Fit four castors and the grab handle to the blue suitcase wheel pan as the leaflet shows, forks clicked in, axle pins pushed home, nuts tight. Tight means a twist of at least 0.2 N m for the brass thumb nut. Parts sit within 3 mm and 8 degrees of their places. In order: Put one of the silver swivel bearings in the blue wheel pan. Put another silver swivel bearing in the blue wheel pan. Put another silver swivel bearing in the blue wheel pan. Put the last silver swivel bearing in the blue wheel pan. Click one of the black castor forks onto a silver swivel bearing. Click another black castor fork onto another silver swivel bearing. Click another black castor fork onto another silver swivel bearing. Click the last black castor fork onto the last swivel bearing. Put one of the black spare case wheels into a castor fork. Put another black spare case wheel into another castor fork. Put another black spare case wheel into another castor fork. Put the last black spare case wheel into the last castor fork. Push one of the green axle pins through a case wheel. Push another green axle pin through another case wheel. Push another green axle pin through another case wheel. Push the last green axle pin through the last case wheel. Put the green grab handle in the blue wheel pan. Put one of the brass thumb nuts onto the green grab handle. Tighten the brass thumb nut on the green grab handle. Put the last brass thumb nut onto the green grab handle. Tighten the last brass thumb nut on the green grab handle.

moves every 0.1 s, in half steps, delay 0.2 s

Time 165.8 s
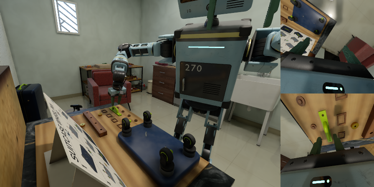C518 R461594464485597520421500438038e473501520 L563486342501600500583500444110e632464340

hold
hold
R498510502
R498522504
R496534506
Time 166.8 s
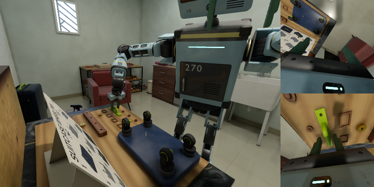C518 R460602466484597520421500438038e472504517 L563486342501600500583500444110e632464340

R500500500500500500462
hold
hold
hold
hold
hold
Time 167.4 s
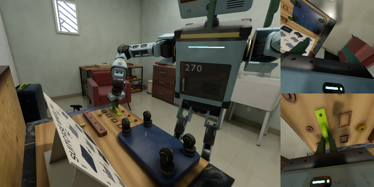C518 R460602466484597520421500438012e472504517 L563486342501600500583500444110e632464340

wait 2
R504480496
R509462485
R527454456e490488479
R549454428
R559458407
R567468401
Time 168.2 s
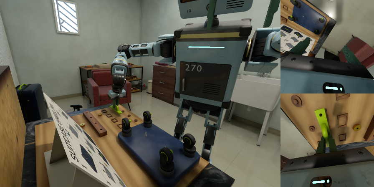C518 R465593457484597520421500438012e470502513 L563486342501600500583500444110e632464340

R569474399
R569478399
R568480397e495506382
R568482397e503500379
R568482397
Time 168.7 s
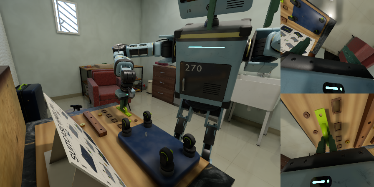C518 R484586430484596521421500438012e466504485 L563486342501600500583500444110e632464340

R568482397
R569484399
R568486397
R568490397
R568492397e556502396
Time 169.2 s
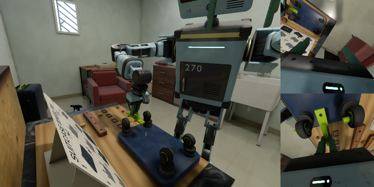C518 R500582404484596521421500438012e473505453 L563486342501600500583500444110e632464340

R567496399
R563504405
R549516428
R531524454
R512524479
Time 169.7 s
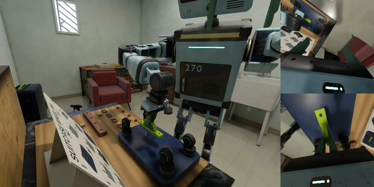C518 R519582376483596521421500438012e490508428 L563486342501600500583500444110e632464340

R502518496
hold
hold
R500500500
hold
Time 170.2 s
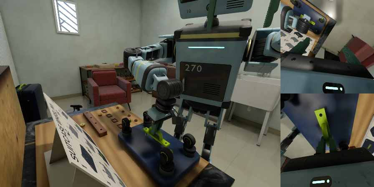C518 R521585373483596520421499438012e492510426 L563486342501600500583500444110e632464340

hold
R500504500
R502510502
R502512502
R500512500
R500510500
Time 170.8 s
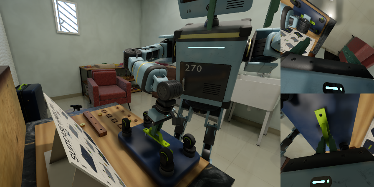C518 R521587373483596520421499438012e493511426 L563486342501600500583500444110e632464340

R500510500
R500512500
R500512500
R500510500
R500510500
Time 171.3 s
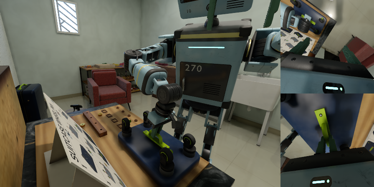C518 R521590373483596520421499438012e493513426 L563486342501600500583500444110e632464340

R500512500
R500512500
R500508500
R500504500
hold
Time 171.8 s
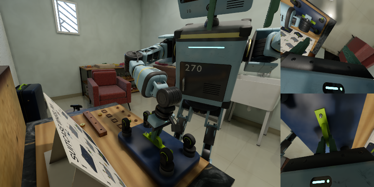C518 R521593373483596520421499438012e494515426 L563486342501600500583500444110e632464340

hold
R500500500500500500524
hold
hold
hold
R500498500
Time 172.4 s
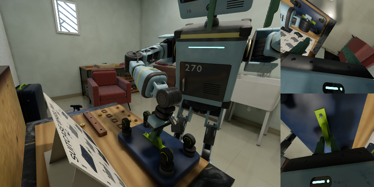C518 R521593373483596520421499438036e494515426 L563486342501600500583500444110e632464340

R504480496
R505458492500502500500
R490438499498506500500
R467430511496512500500
R436434525492524501500
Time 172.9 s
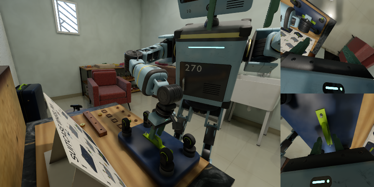C518 R522587372483597520421499439036e492511426 L563486342501600500583500444110e632464340

R413446541488534501500
R399462550484540499500
R394476552484542499500
R392490552484542499500e447486600
R392496552484542501500
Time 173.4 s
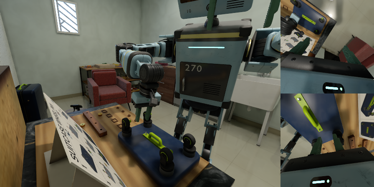C518 R501573382488598513407494464036e475503447 L563486342500600500583500444110e632464340

R392506552484542501500
R394514552484542499500
R392520552484542499500
R393524550484540501500
R393530548484540501500
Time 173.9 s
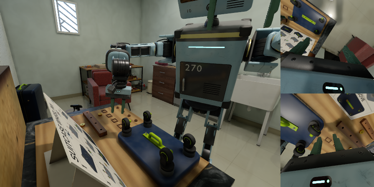C518 R468574398492600501401492508036e467503473 L563486342501600500583500444110e632464340

R393534548484542501500e496506558
R395540548484542501500e500508548
R397546546482540501500e501514538
R399552542484536501500
R407558539488530501500
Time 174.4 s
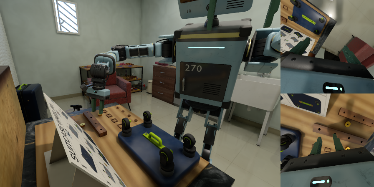C518 R442583409490599490410495543036e466506488 L563486342500600500583500444110e632464340

R432552525492518501500
R457548513
R480534501500502500500
R494520498
R500508496
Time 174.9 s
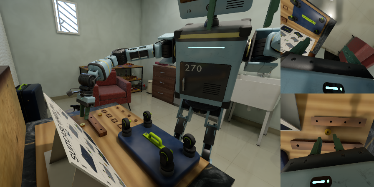C518 R423597417487598484420499560036e467513486 L563486342501600500583500444110e632464340

hold
hold
R500516496
R499532492498500500500
R499536492
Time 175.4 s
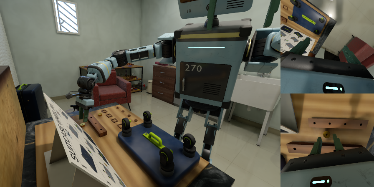C518 R423599416487598485420499560036e467514484 L563486342501600500583500444110e632464340

R498526494
R498516498
R498508500
R498502500
hold
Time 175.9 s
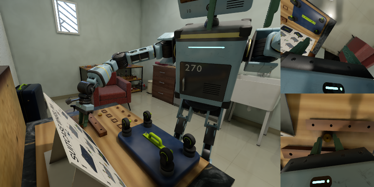C518 R422606415487598484420500560036e468517481 L563486342501600500583500444110e632464340

R500500500500500500482
hold
hold
hold
hold
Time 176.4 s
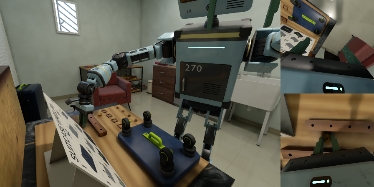C518 R422606415487598484420499560024e468518481 L563486342501600500583500444110e632464340

hold
R508478497500498500490
R517454491500494500500
R544432477500486500500
R573424462500478498500
R591426453500468500500
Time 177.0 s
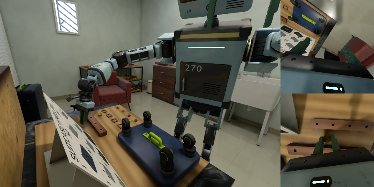C518 R429595411488598483416500554024e467513485 L563486342501600500583500444110e632464340

R599434451500462500500e496468502
R604442446500460500500
R608448444500458498500
R612458445502458498500
R612460441500460500500
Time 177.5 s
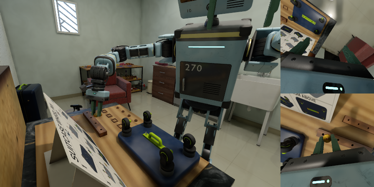C518 R454580399494598480403499524024e466506484 L563486342501600500583500444110e632464340

R612468441500460500500e502488446
R614474443500458498500
R616480443500458498500
R616486441500460500500
R618496441500460500500
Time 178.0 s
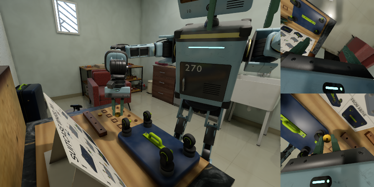C518 R485572383503598480401500485024e467504469 L563486342501600500583500444110e632464340

R616504443500460500500
R616514443500460500500e538508413
R614526443500462498500e545512410
R606544448500466498500
R595560457500472500500
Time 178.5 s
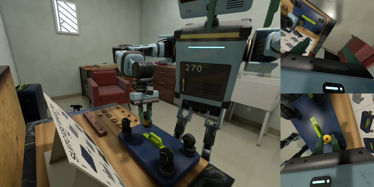C518 R517574367510598482414500450024e477507445 L563486342501600500583500444110e632464340

R562560469498484500500
R531554484498494500500
R510538495
R502520500
R500510500
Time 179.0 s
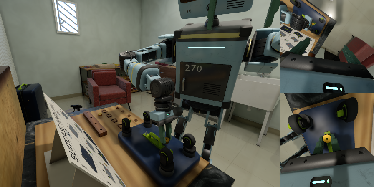C518 R532588360512598484422500438024e486516434 L563486342501600500583500444110e632464340

hold
hold
hold
R498504500
R496510500
R498512500502500500500
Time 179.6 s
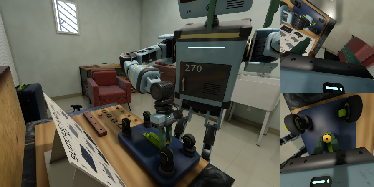C518 R532590360512598484422499438024e487516434 L563486342501600500583500444110e632464340

R500512500
R500514500
R500516502
R500512500
R498508500
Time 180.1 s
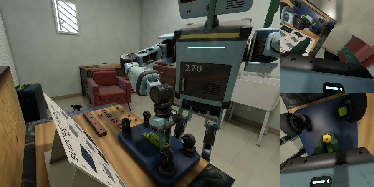C518 R531594360512598484422500438024e488518434 L563486342501600500583500444110e632464340

hold
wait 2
R500504500500500500510
R500504500500500500507
hold
R500498500
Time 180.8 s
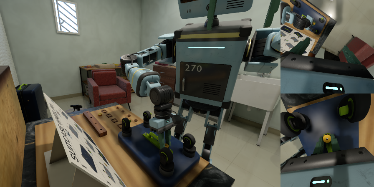C518 R531595361513598484421500438034e488519434 L563486342501600500583500444110e632464340

R500498500500496502500
R500498500502490502500
R500500500504484504500
R500500500505474508500
R500500500505468510500
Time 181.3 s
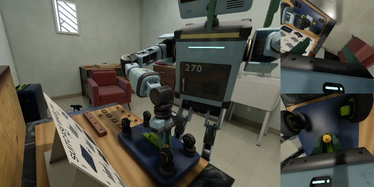C518 R531595361512598486425500434031e489519433 L563486342501600500583500444110e632464340

R500498500507466510500
R502498500507466510500
R500500500507466510500
R500500500507466510500
R500498500507466510500
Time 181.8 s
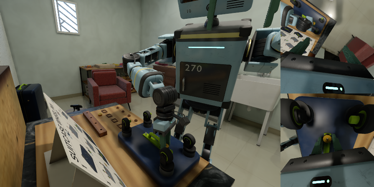C518 R531595360507600494448498415031e492517428 L563486342501600500583500444110e632464340

R500498500505470508500
R500500500504480506500
R500500500502488504500
hold
hold
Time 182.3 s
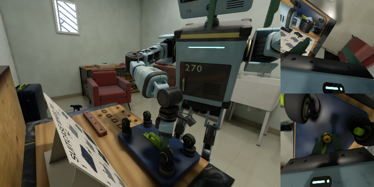C518 R531594360500600500472500404031e496515425 L563486342501600500583500444110e632464340

R500500500500540500486
R500500500500582500500
R500500500500596500500
R500500500500596500500e502500500
R500500500502598500500
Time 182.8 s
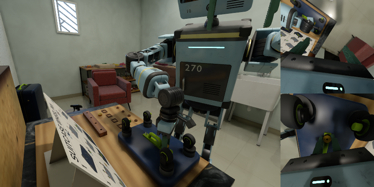C518 R531594360500600500438500421026e495516425 L563486342501600500583500444110e632464340

R500500500502598500500
R500500500500598500500
R500500502500584500510
R498500502500510500505
R498502502500432500500
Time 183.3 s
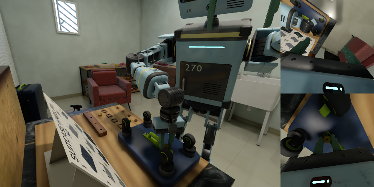C518 R531594360500600500400500500026e496517425 L563486342501600500583500444110e632464340

R500502500500394500500
R502500498500388500500
R500498498500388500500
R500500500500390500500
R500500502500390500500
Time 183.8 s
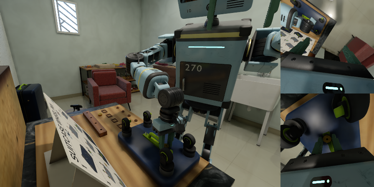C518 R531594360499600500423500436031e496516425 L563486342501600500583500444110e632464340

R500500500500404500490
R500500500500480500500
R500500500500564500500
R500500500500604500500e498502500
R500500500500612500493
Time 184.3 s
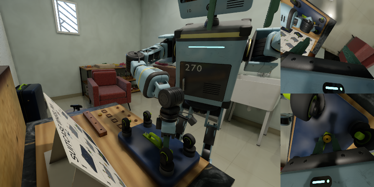C518 R531594361499600500461500408026e496515425 L563486342501600500583500444110e632464340

R500500500500612500504
R500500500500612500500
R500500500500612500500
R498500500500596500510
R498500498500520500505
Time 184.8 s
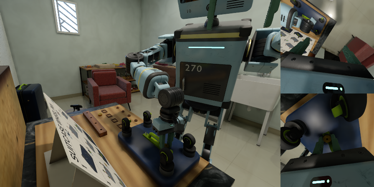C518 R531594361499600501403500477026e495517425 L563486342501600500583500444110e632464340

R500502500500436500500
R502500500500396500500
R502500500500388500500
R502500500500388500500
R500500500500388500500
